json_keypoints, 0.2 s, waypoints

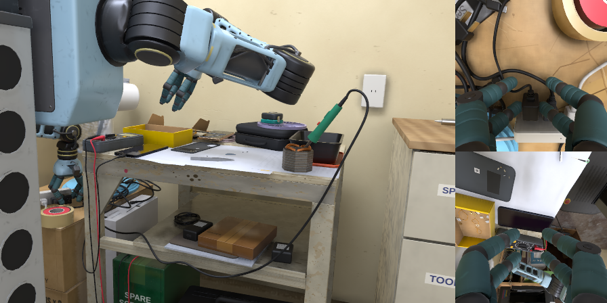R 435 -97 762, -7 45 -89, -99 -15 0, 28, tips 19 -22 131, 19 22 131, -19 21 131, -19 -22 131. L 505 295 429, 2 4 -100, -82 57 0, 36, tips 19 26 131, 19 -26 130, -19 -19 129, -19 17 128. Base. Camera -526 -528 841, 94 27 -19, 28 -96 3
{"right": {"points": [443.4, -151.2, 868.6, 458.6, -93.1, 762.0, 411.7, -100.2, 762.0], "thumb": [18.5, -22.1, 130.9], "index": [18.6, 21.7, 130.8], "middle": [-18.6, 21.4, 130.7], "ring": [-18.6, -21.8, 130.9]}, "left": {"points": [502.4, 290.5, 548.6, 482.3, 311.0, 428.8, 527.9, 279.0, 428.6], "thumb": [18.5, 26.4, 131.0], "index": [18.6, -25.5, 130.4], "middle": [-18.6, -18.6, 128.7], "ring": [-18.6, 17.1, 128.2]}, "base": [0.0, 0.0, 0.000]}

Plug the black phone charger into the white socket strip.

{"right": {"points": [443.3, -151.2, 868.6, 458.7, -93.1, 762.0, 411.5, -100.3, 762.0], "thumb": [18.5, -22.2, 130.9], "middle": [-18.6, 21.8, 130.3], "ring": [-18.6, -21.3, 131.0]}, "left": {"points": [502.4, 290.3, 548.8, 479.4, 313.0, 429.1, 530.8, 276.9, 428.8], "thumb": [18.5, 27.0, 130.9], "index": [18.6, -31.8, 130.7], "middle": [-18.6, -14.1, 125.7], "ring": [-18.6, 14.2, 126.3]}, "base": [0.0, 0.1, 0.000]}
